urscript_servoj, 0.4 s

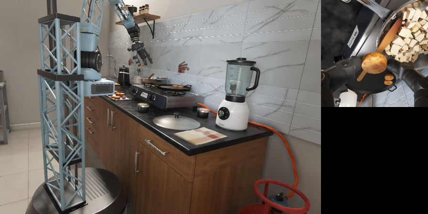R joints -47 11 -24 113 -17 57 19, 583 155 1124, 14 -29 -95, 97 25 7, 40, tips 0 -33 176, 30 103 172, 0 30 178, -30 103 173. Torso joints 481. Base. Camera -464 -1168 1157, 68 69 -23, 72 -69 7
servoj([-0.8263, 0.1922, -0.4226, 1.9790, -0.2927, 0.9933, 0.3273])
rq_move(188)
set_thumb([0.000, -0.033, 0.176])
set_index([0.030, 0.103, 0.172])
set_middle([0.000, 0.030, 0.178])
set_ring([-0.030, 0.103, 0.173])
set_torso([0.481])
set_base([0.000, 0.000, 0.0000])

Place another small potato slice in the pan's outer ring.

servoj([-0.6597, 0.2871, -0.4912, 1.9118, -0.2449, 0.9250, 0.2164])
rq_move(212)
set_thumb([0.000, -0.029, 0.175])
set_middle([0.000, 0.025, 0.177])
